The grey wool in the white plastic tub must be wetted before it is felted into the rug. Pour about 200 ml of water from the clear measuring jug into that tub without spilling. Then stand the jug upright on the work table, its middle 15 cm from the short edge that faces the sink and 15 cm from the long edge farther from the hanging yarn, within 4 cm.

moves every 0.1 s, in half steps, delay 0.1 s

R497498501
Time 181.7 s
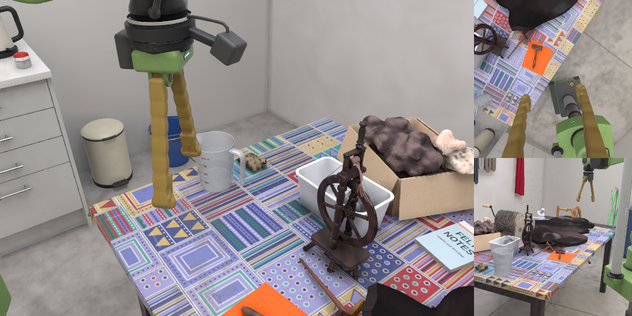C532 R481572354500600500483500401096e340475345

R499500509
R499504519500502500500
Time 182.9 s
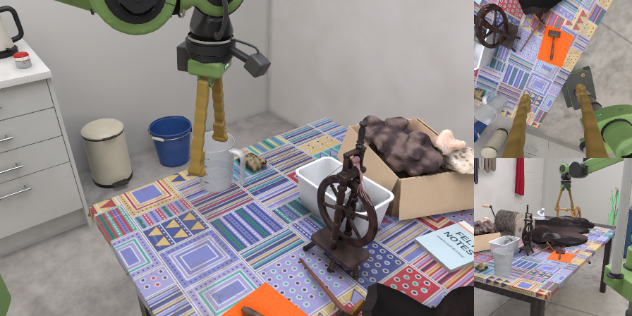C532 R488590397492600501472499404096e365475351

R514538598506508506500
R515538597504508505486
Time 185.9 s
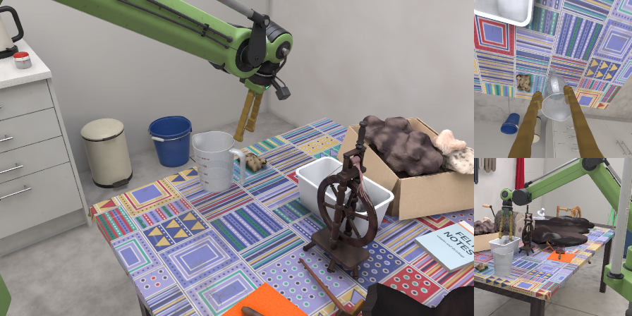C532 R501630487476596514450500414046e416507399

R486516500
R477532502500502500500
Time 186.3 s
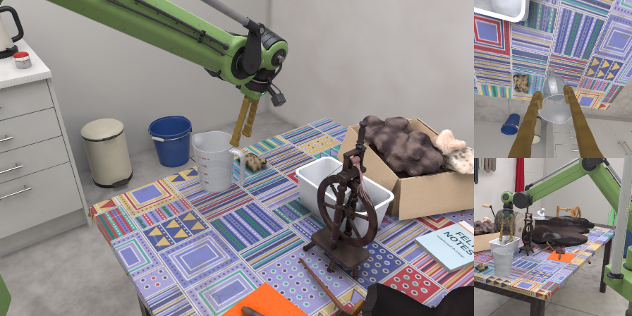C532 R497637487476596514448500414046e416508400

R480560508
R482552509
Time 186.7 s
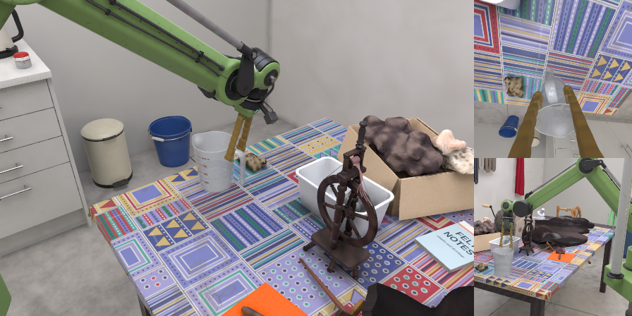C532 R494648489476596515448500415045e418512404

R493522503
R496512502
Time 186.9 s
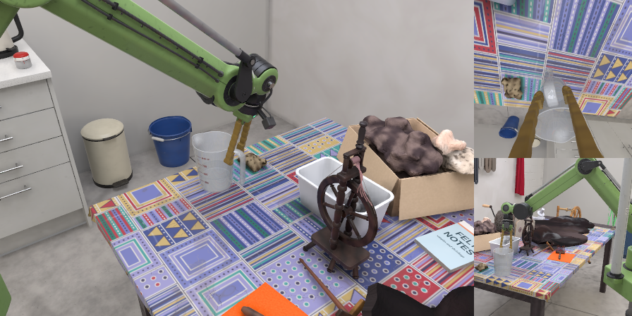C532 R493651489476596515448500415038e418513405

hold
R497498501
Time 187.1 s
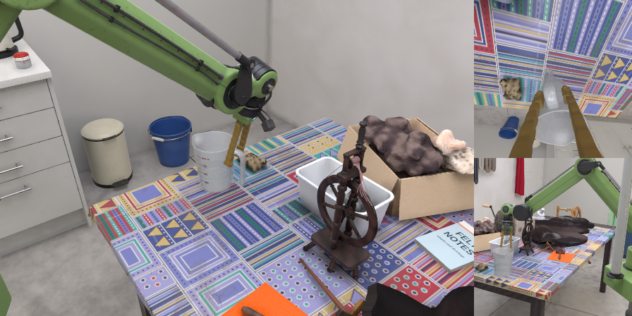C532 R493651489476596515448500415038e419513405

R497498501498500499462
hold
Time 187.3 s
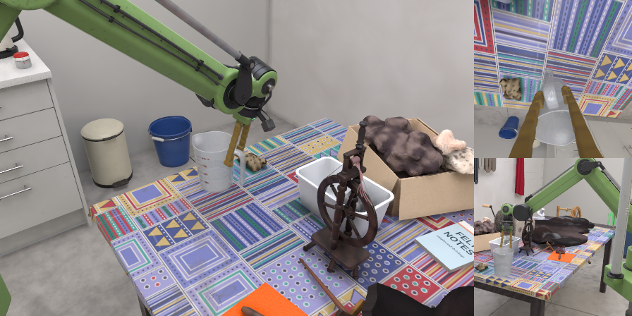C532 R493651489477596514448500415038e418513405

hold
hold
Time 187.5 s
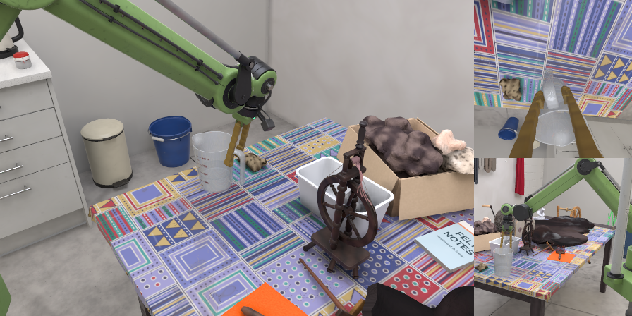C532 R493651489477596514448500415031e418513405

hold
hold
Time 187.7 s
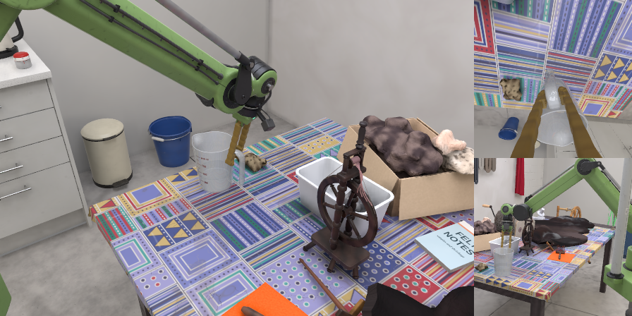C532 R493651489477596514447500415018e418513405

hold
hold
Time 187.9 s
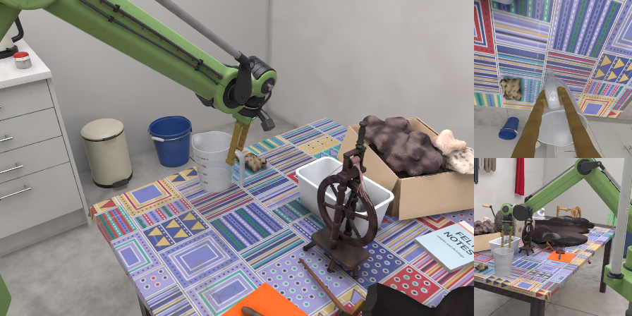C532 R493651489477596514447500415018e418513405

hold
hold
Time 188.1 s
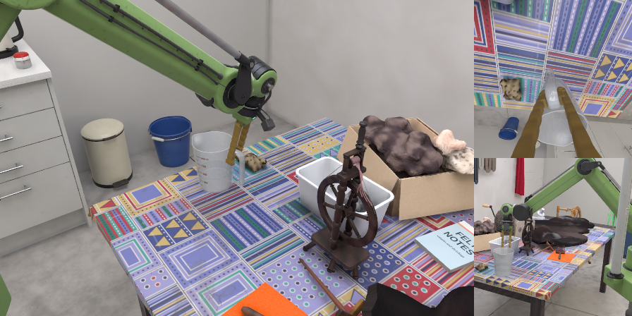C532 R493651489477596514447500415017e418513405

hold
hold
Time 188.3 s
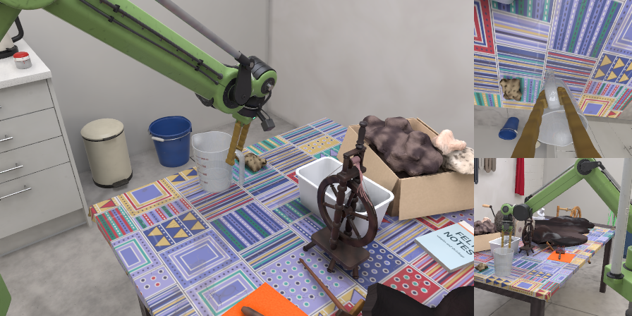C532 R493651489477596514447500415017e418513405

R497492501
R497482501
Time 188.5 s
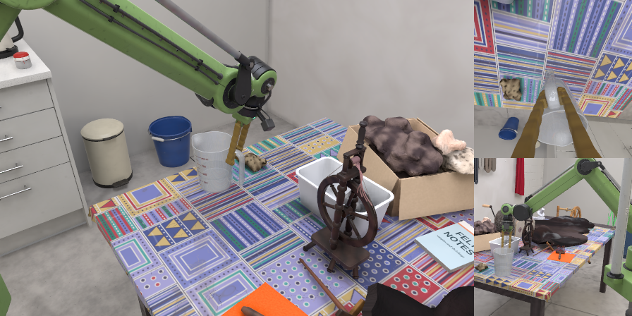C532 R493651489477596514447500415017e418513405

R497468501502498501500
R497458501
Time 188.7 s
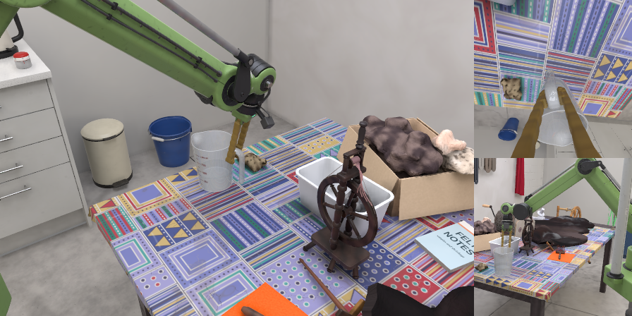C532 R493649490477596514448500415017e417511404

R498452499
R497452501
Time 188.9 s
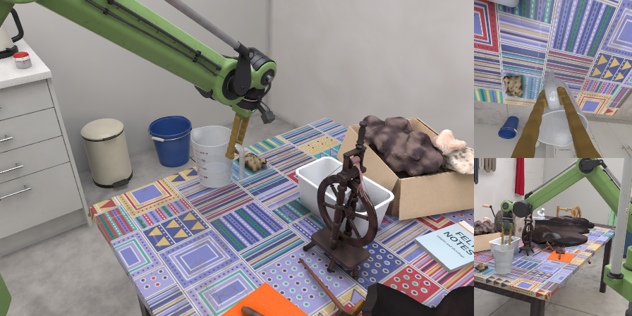C532 R493644489477596514448500414017e416509403

R497462501
R499474502
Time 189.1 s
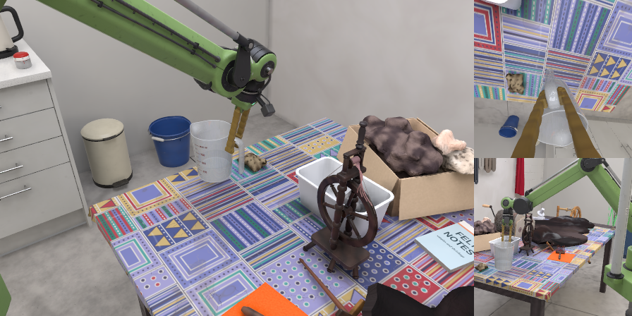C532 R493640489477596514448500414017e414508402

R498486499
hold
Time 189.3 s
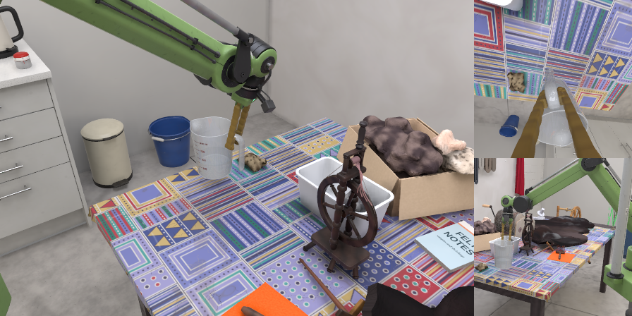C532 R493639489477596514448500414017e414507401

hold
hold
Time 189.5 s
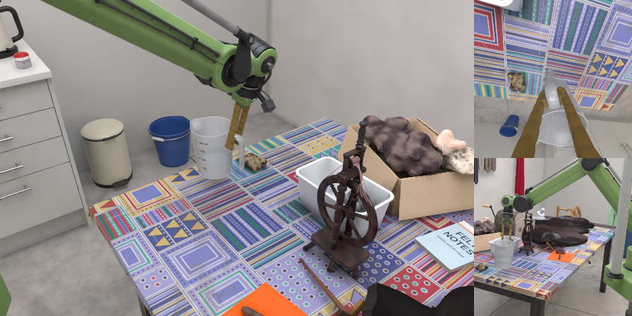C532 R493639489477596514448500414017e414507401

R504490498501502503500
R514484493
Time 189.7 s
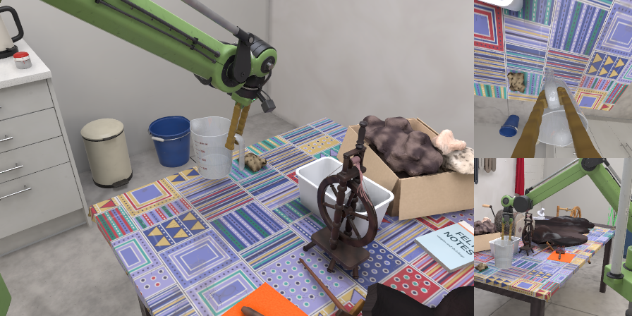C532 R493639489477596514448500415017e414507401

R529476486498504499500
R543470478498506496500
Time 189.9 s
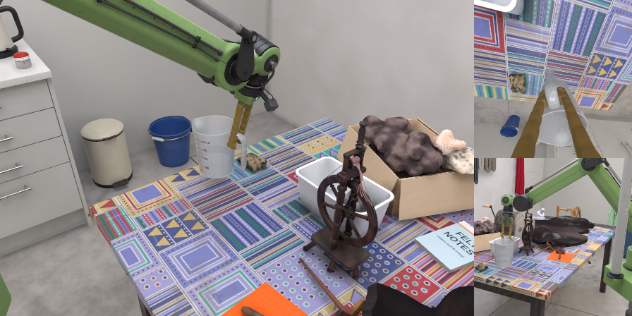C532 R497637488478597513447499415017e415507400

R558462471497506493500
R569456465497506493500
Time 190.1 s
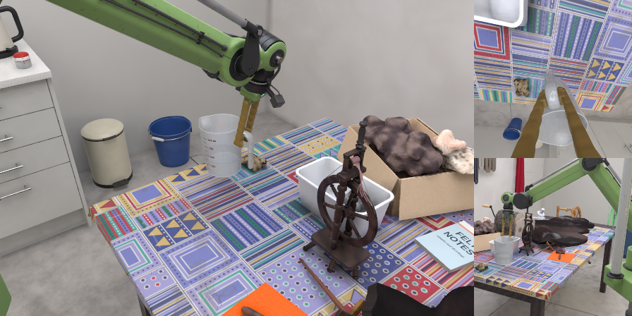C532 R503633485481597512445500417017e416507399

R579452461496508492500
R586450459494510491500
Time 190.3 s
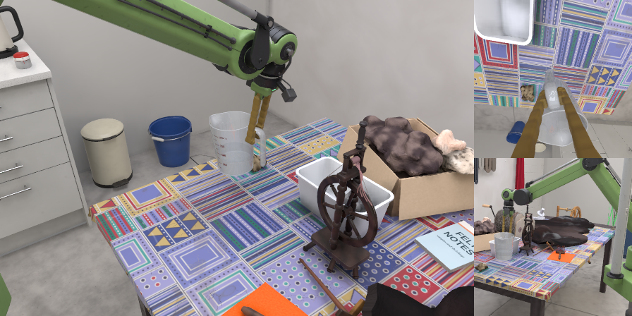C532 R511629481484598511443500418017e417507397

R590452459492510490500
R592454460491510489500
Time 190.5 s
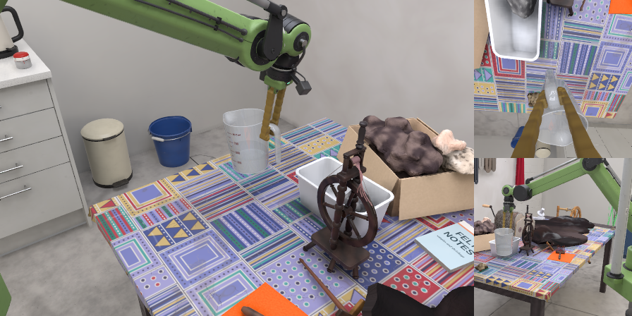C532 R521624476488599508439499420017e419508395

R593454461491510489500
R596456461491512489500
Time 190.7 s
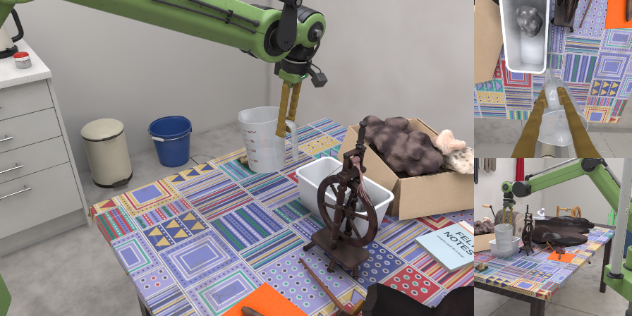C532 R531620472493600505436499423017e422510395

R596460461489512488500
R596464458487512487500
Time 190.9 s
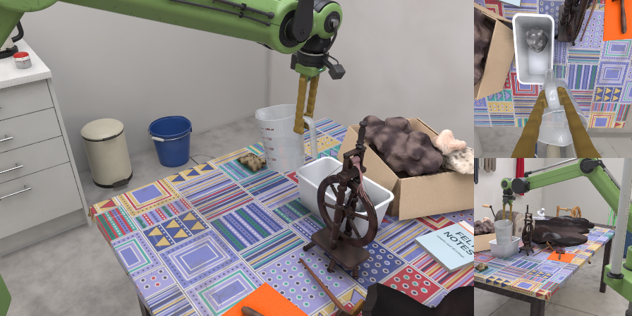C532 R542616468497600500433498426017e426513395

R593468454487510487500
R592472449487510487500
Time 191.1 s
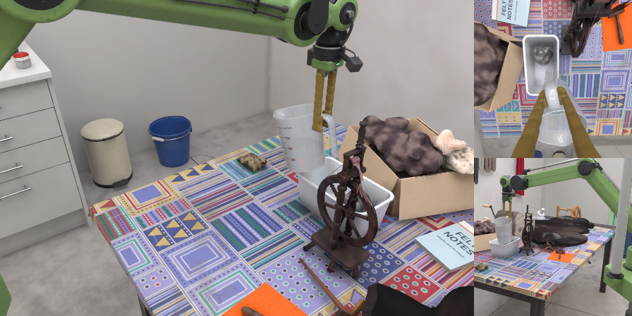C532 R552613463502600495430498429017e430516395

R591476440486510486500
R587478435484508484500
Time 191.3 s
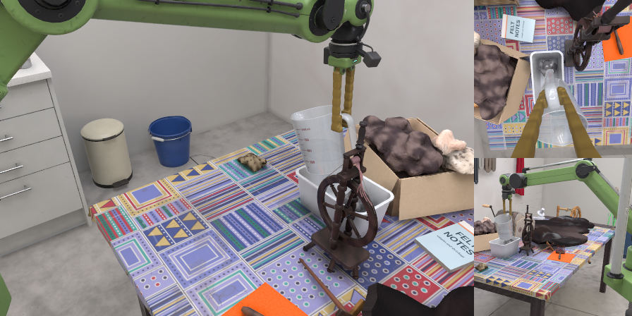C532 R562611457507599489427498431017e434520395

R581482429484506484500
R576486423484506484500
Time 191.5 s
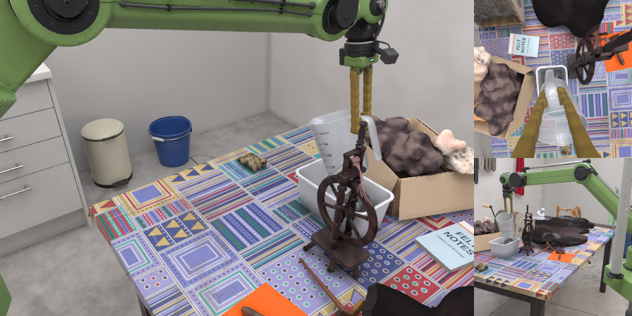C532 R572609450513598483426498433017e437524394

R568490420482506483500
R557492425481504482500
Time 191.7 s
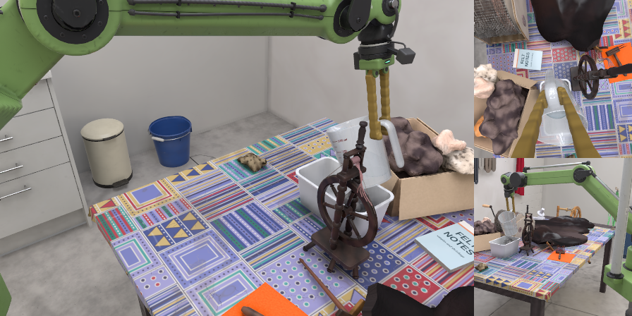C532 R579609441518595476424498435017e440526393

R542496441480502484500
R525500459481500485500
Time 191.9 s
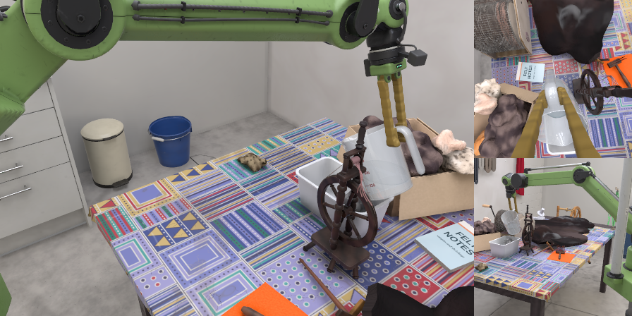C532 R584609434524592469423498436017e441526392

R507506486483500486500
R493506503483500486500
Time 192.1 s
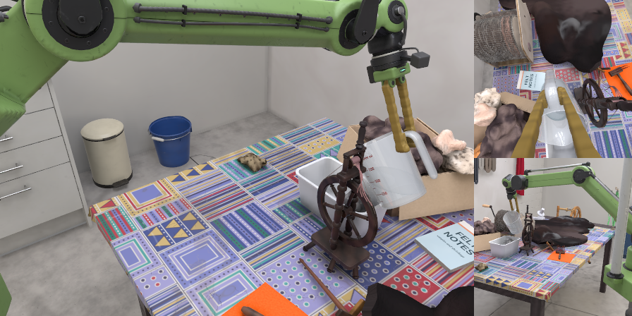C532 R586610432529588463423498436017e440526393

R489504512486500488500
R489504512489500491500
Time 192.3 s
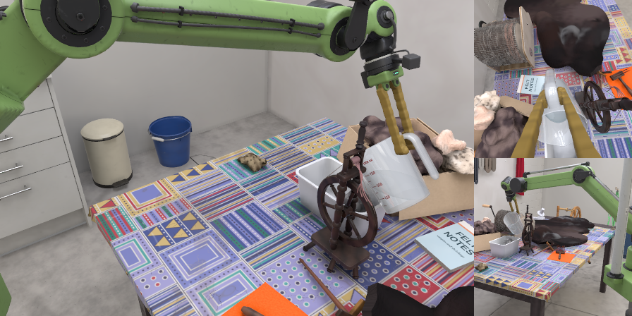C532 R585611433533584458423498436017e439526394

R491504511490500493500
R491502511490500493500
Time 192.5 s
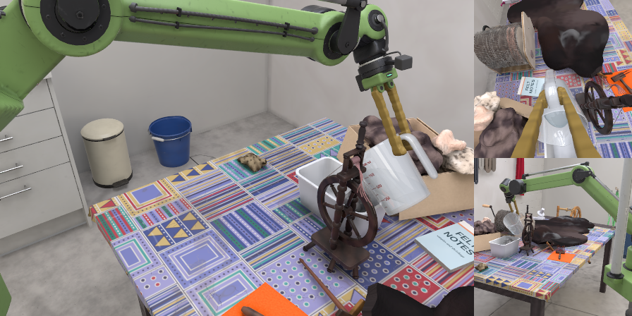C532 R585612434535582455423498436017e438526396

R492500509493500493500
R492500504494500494500
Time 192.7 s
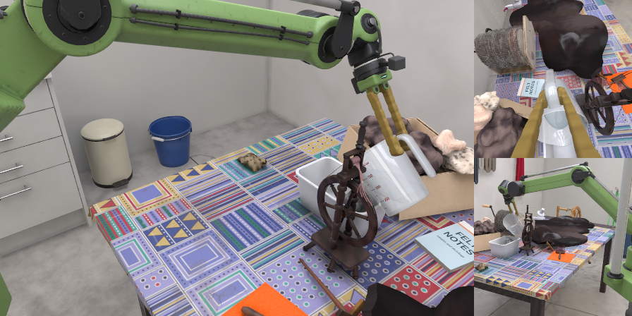C532 R584612434537579452423498436017e437526397

R493500507493500496500
R493498507493500496500
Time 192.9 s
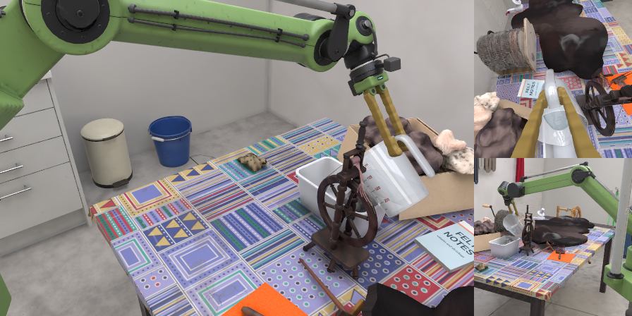C532 R584613435539578450423498436017e437526398

R493498507494500494500
R494498506494500494500
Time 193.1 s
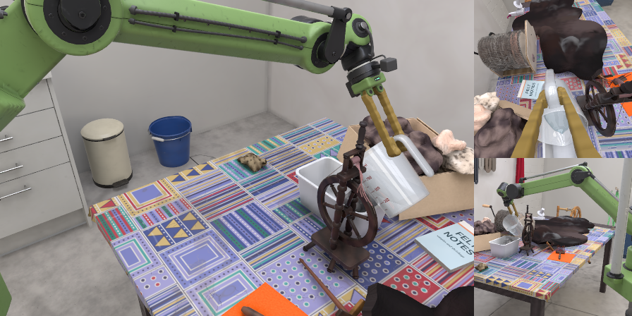C532 R583613435541576449423498436017e437526399

R494498506493500496500
R494498506495500497500
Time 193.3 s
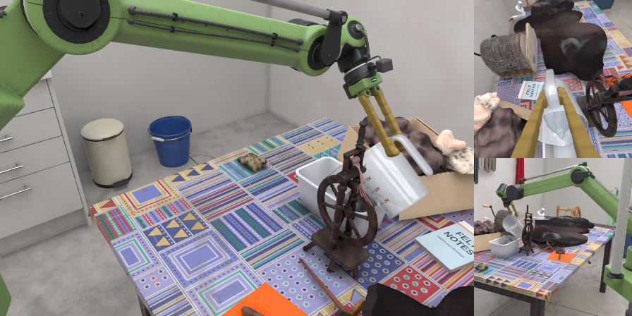C532 R583614436542574447423498436017e436527400

R494496506496500495500
R494498506494500494500
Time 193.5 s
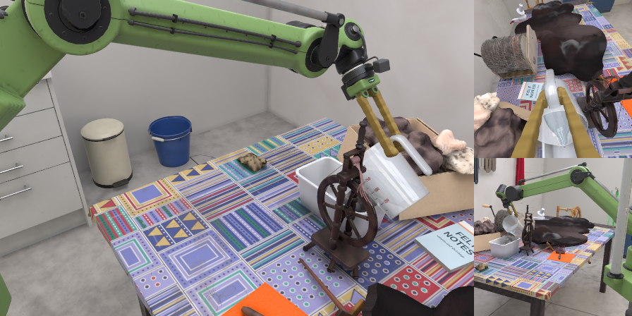C532 R582614436543572446423498436017e436527400

R491498506493500496500
R491498506495500497500
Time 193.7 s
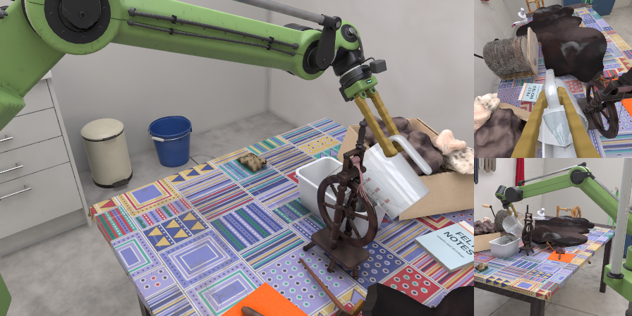C532 R582614437544570444423498436017e436527401

R494496506495500497500
R493498507493500496500
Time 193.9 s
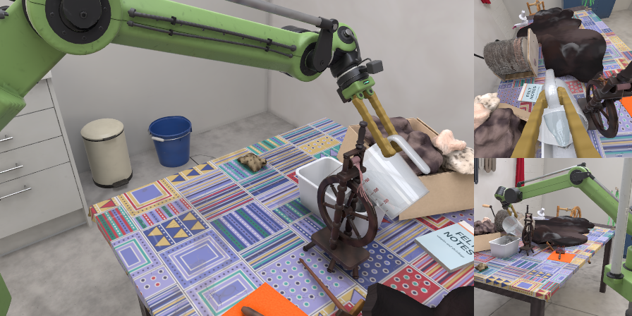C532 R582614437545569443423498436017e436528402

R493498507494502494500
R494496506494502494500
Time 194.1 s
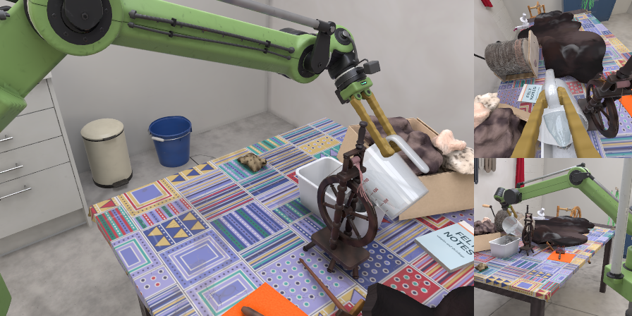C532 R581615438546566441423498437017e436528403

R492496504495500497500
R493498507495498497500
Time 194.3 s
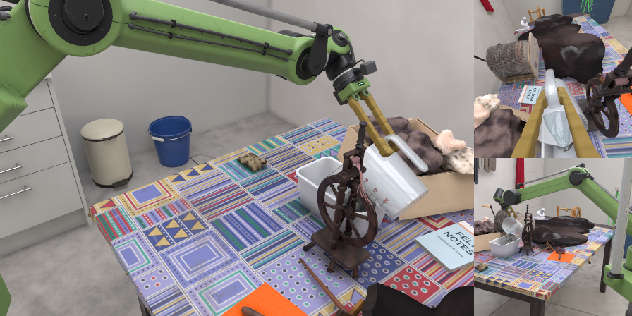C532 R581615438547565440422498437017e435529404

R493496507496500495500
R493496507494500494500
